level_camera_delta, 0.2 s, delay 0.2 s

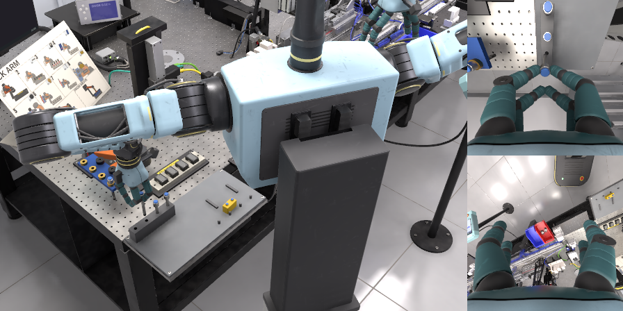R 396 684 1221, 0 100 0, -95 0 -30, 112, tips 19 -66 131, 19 66 131, -19 66 131, -19 -66 131. L -267 1035 988, 0 100 0, 73 0 -68, 11, tips 18 13 131, 19 -14 131, -19 -6 128, -19 6 128. Base. Camera 1180, 0 67 75, 100 0 0

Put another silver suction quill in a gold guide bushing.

R500500500500500500500 L444418550500510499489t500484492i500526486m500516491r500484491 B500500500
